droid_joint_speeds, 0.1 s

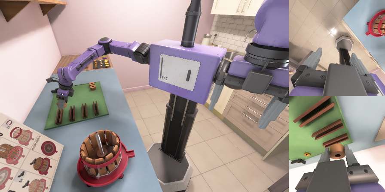R joints 153 86 13 102 -90 -77 -89, 483 -549 977, 26 -29 -92, 74 67 0, 48. L joints 152 61 60 113 -7 -130 96, 388 260 1267, 0 0 -100, 0 -100 0, 94. Torso joints 829. Base. Camera 710 216 1468, -68 -48 -56, -59 81 2

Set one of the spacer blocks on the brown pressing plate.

[-0.19, -0.62, 0.20, 0.39, 0.28, -0.03, 0.69, 0.59, 0.01, 0.01, 0.00, 0.00, 0.01, -0.01, 0.00, 0.00, -0.001, 0.000, 0.000, 0.00]
